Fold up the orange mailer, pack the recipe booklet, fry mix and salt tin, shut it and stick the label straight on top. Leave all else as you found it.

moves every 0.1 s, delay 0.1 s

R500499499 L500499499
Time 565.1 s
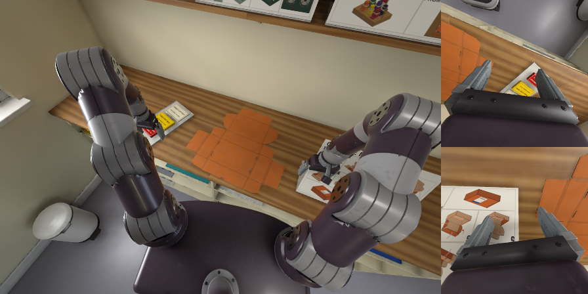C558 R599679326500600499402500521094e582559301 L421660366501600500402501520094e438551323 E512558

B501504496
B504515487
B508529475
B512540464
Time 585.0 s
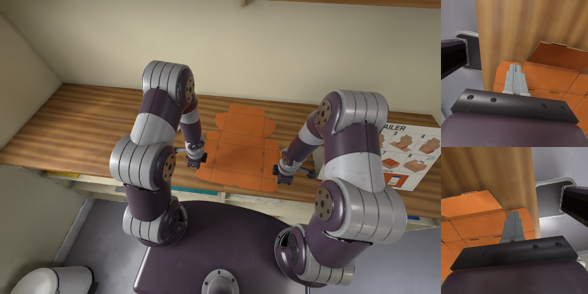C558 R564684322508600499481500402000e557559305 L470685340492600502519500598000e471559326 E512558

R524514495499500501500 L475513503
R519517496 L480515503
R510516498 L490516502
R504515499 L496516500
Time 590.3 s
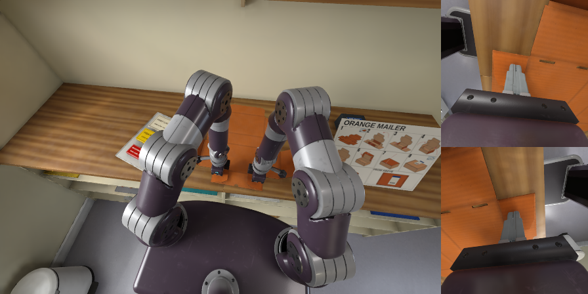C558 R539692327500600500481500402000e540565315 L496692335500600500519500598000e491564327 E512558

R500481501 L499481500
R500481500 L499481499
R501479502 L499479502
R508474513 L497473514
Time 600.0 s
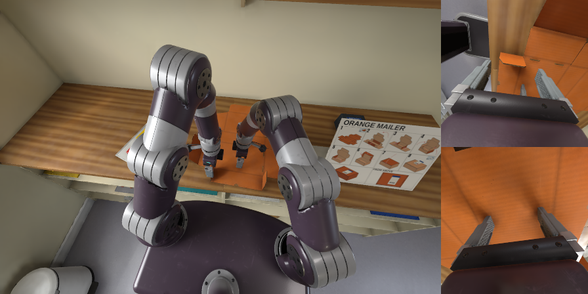C557 R524694357500600500482500402094e532578322 L489673336500600500518500598094e481548319 E512558

hold
hold
hold
R501487499500500500460 L499498518500500501460
R504467500500500499460 L497497536501500501460
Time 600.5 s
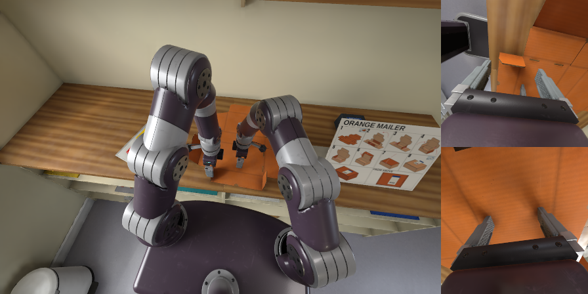C557 R524694357500600499482499402092e533576322 L489673337500600500518500598094e480549320 E512558

R516461506501500499460 L496497541501500501460
R529468510501500498460 L496497540501500502460
R538478512500500498460 L496498540501500502460
R543485515499500498479 L494499541501500502480
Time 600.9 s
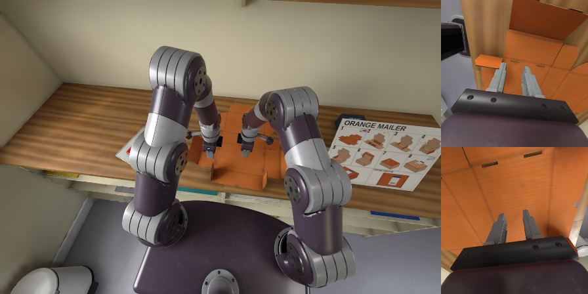C558 R533679360502600500482501402012e540567318 L488672355498600500518500598009e478553326 E512558

R545489516 L492499541501500502500
R545490516500500498500 L490500541501500502500
R545492515 L489500540501500502500
R545495515500499498500 L490501539502500502500
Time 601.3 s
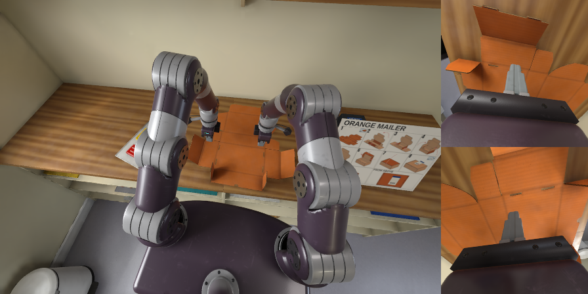C558 R553675367504600499482500402000e551567319 L484672373496600500518501598000e475560333 E512558

R546500515 L491507537
R544506514500500498500 L492515533501500502500
R533519509500500497500 L494525523
R521528504 L496529512502500501500
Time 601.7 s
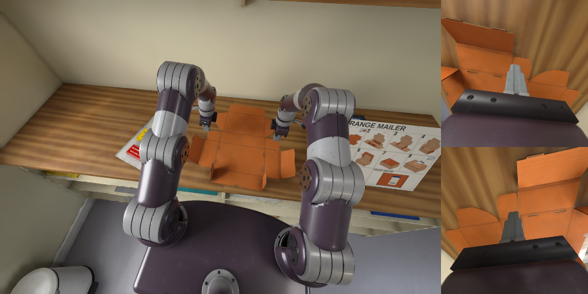C558 R572677373506600498482499402000e560575323 L480677389493600500518501598000e473572341 E512558

R510520501 L497519504502500501500
L499506500
hold
hold
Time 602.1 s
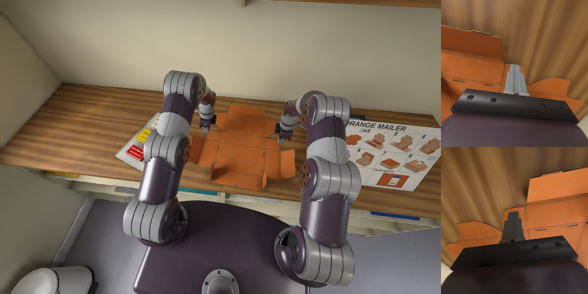C558 R575684374507600498482499402000e562579324 L479684390492600501518500598000e474576343 E512558

hold
hold
hold
R500500499
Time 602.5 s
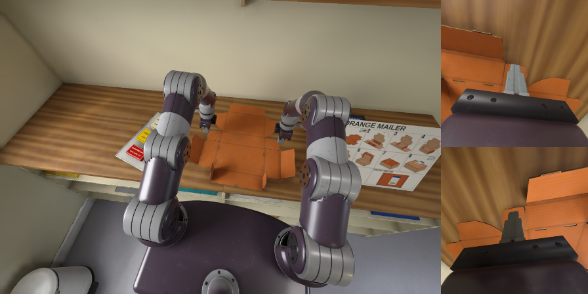C558 R575684374507600498482500402000e562579324 L479684391492600501518500598000e474576343 E512558

hold
hold
hold
R513506496501501499500 L491506501
R525513493 L482514502
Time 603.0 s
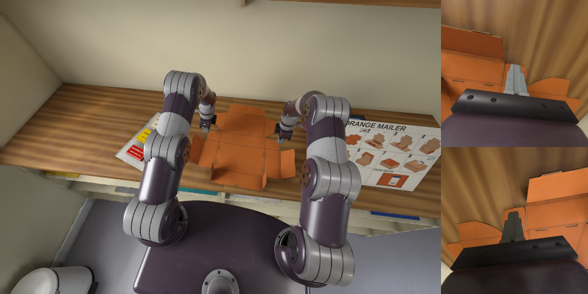C558 R578685373508600499482500402000e563580324 L478686391492600501518500598000e473577344 E512558

R521516494 L485517502
R511516497 L492516501
R503516498 L497516500
R499514499 L500514499
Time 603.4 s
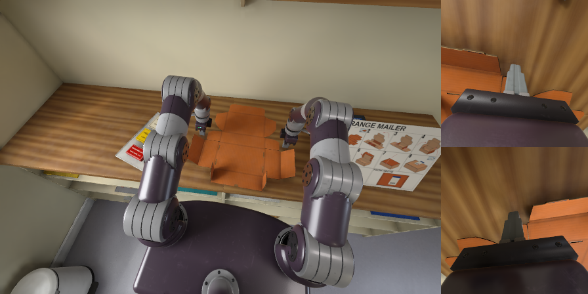C558 R584693372508600499481500402000e567586325 L473693392492600501518500598000e470583346 E512558

R495508500 L505508497
R490503501 L510502497
R487503501 L512501497
R487502501 L511501498
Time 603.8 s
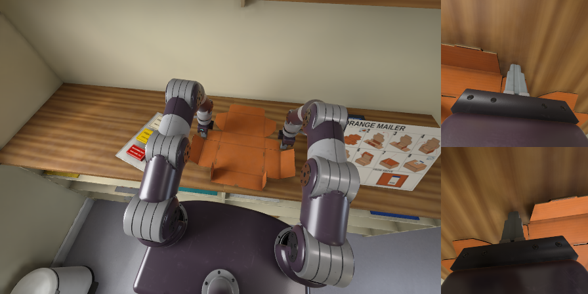C557 R581695373508600499482501402000e565587327 L477695392492600502518500598000e473584347 E512558

hold
L505501499
hold
hold
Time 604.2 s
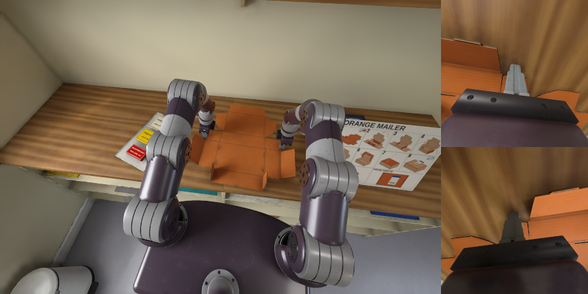C557 R581694373510599499481501402000e565587327 L477695392491600502518500598000e473584347 E512558

R493501500 L505500499
R493500500 L505499499
R493499500500500503500 L504498499500500497500
R493498500 L504497499
R493497500501500504500 L505496498499500496500
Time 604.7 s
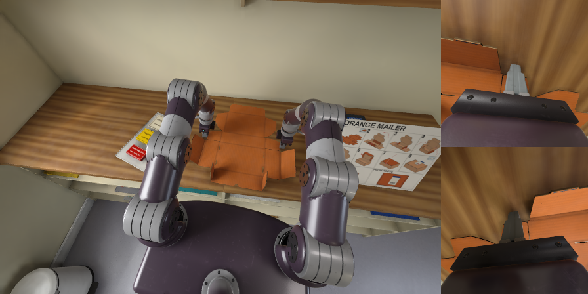C558 R580694373509600498481500402000e565587326 L477695391491600502518500598000e473584346 E512558

R494496500 L505495498
R494495500501500504500 L506494498500500496500
R494495500501500505500 L506495498500500496500
R494494500 L505494498499500495500
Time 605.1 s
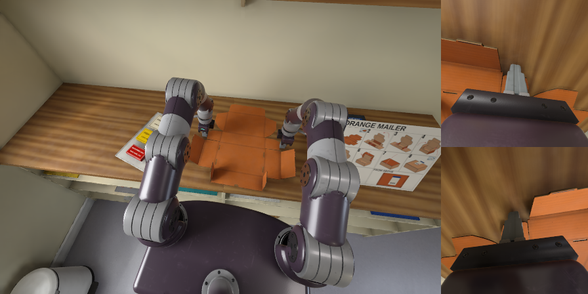C558 R580693373506600499481500402000e566585326 L477693391494600501518500598000e472582346 E512558

R493493500501500504500 L505493498
R493492500 L506492498
R495491500 L504491498500500498500
R498493499 L501493499
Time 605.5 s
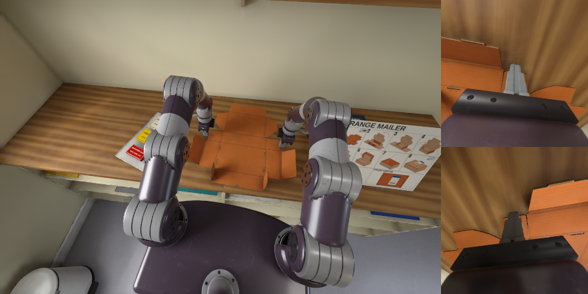C558 R579690373503600500481500402000e566583325 L479691391498600500518500598000e471580345 E512558

L500497499
R499499499
hold
R502499499 L498499500
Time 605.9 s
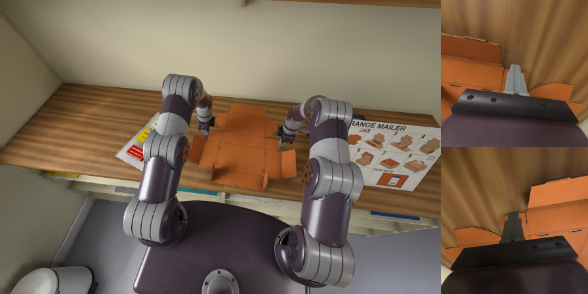C558 R578689373502600500481500402000e566583325 L479690391498600500518500598000e471580345 E512558

R511499496500500497500 L493500501501500503500
R518501494499500494500 L488502501501500506500
R514506495 L491506500501500505500
R506510497 L496510500
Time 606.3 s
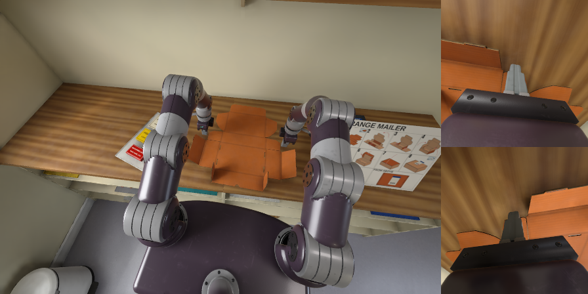C558 R583690372507600499481501402000e567584325 L476691391493600501518500598000e471581346 E512558

R501512499500500499500 L499511500
R499510500 L500510499
R495506500 L504506498
R491502500 L508501497
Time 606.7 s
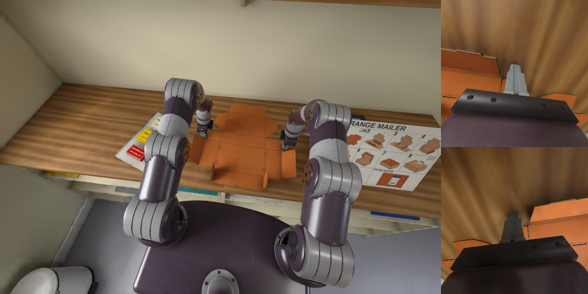C558 R584694372508600499481500402000e567587326 L475695392492600501518500598000e472584346 E512558

R489501500 L511501497
R489501501 L511501498
R492501501
hold
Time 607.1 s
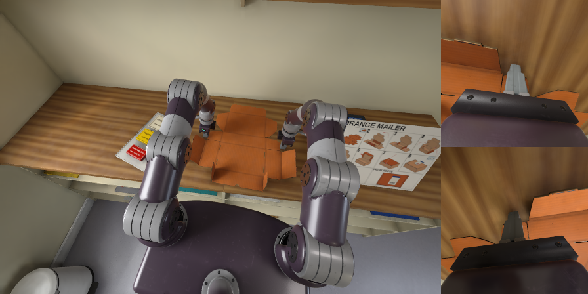C558 R581694372509600499481500402000e565587326 L478695391491600502518500598000e474584347 E512558

L506501498
hold
hold
R493500500 L506500498
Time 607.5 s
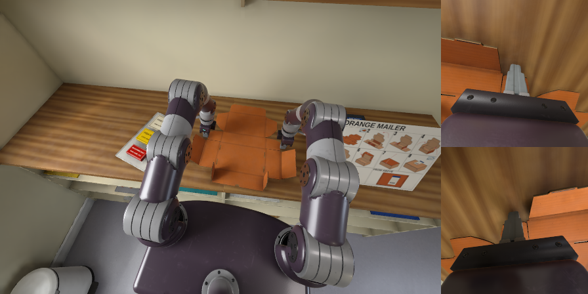C558 R581694372510599499481501402000e565587327 L478695391490600502518500598000e474584347 E512558

R493499500 L506498498
hold
hold
R493497500 L506497498
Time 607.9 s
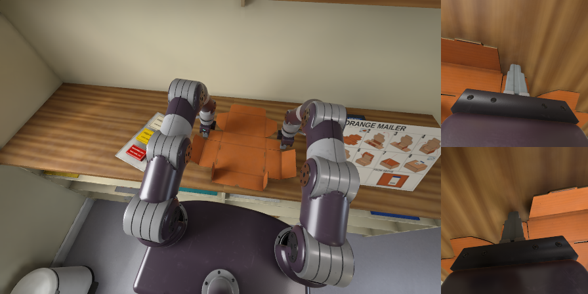C558 R581694372510599499481500402000e565586326 L478695391490600502518500598000e474584346 E512558

R493496500 L506496498
hold
hold
hold
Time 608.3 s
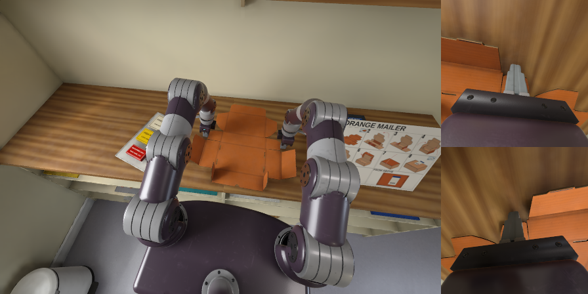C558 R581694372510599499481501402000e565586326 L478694391490599502518500598000e474583346 E512558

R493498500 L507497498
R493496500 L507496498
hold
L506498498
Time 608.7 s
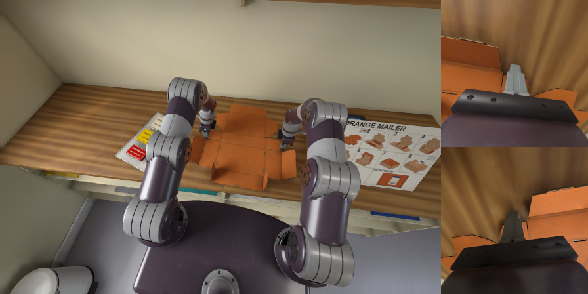C558 R581693372510599499481501402000e565585326 L478693391490599502518500598000e474583346 E512558

L506499498
hold
hold
R493499501 L506498498
R493497501 L506497498
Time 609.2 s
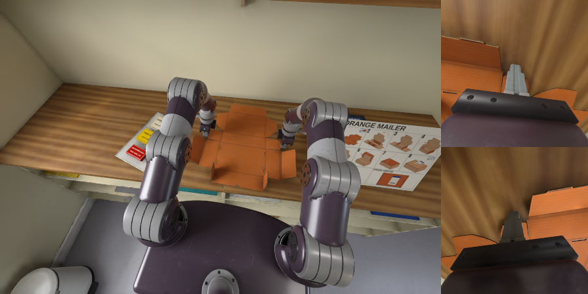C558 R581693372510599498481500402000e565585326 L478693391490599502518500598000e474583345 E512558

R493496501 L506496498
R493496500 L506496498
R493496500 L506496498
R493496500 L506496498
